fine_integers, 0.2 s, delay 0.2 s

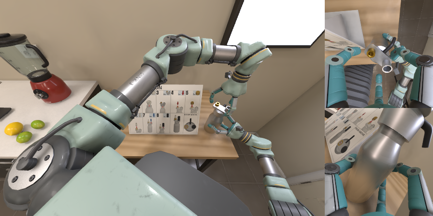R 593 -11 898, 19 98 1, 98 -19 -1, 66, tips 0 -61 146, 20 24 143, -20 24 143. L 574 -8 1037, 0 0 -100, 85 -52 0, 93, tips 0 54 146, 47 -27 147, -47 -27 146. Base. Head 33 47. Camera 94 42 1424, 57 37 -73, 54 -84 0
59292,-1076,89772,-13449,-11056,-13447,6553,0,-6052,14603,1962,2367,14346,-1991,2379,14321,57408,-847,103683,-27391,-15294,-2,9266,0,5383,14637,4720,-2741,14653,-4733,-2719,14618,0,0,0,5711,8203

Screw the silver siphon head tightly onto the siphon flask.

59281,-1088,89671,-13441,-11059,-13450,5027,0,-3254,14399,902,846,13753,-1279,575,13819,57422,-880,101629,-16090,-26939,11,9264,0,5329,14629,4682,-2727,14653,-4752,-2707,14606,2,4,1,5702,8206
